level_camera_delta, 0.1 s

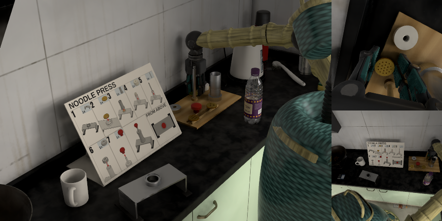R 106 940 1914, 1 100 0, 85 0 -53, 43. Base. Camera 1770, -1 48 88, 100 3 0

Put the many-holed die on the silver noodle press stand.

R500499500500500500490 B500500500
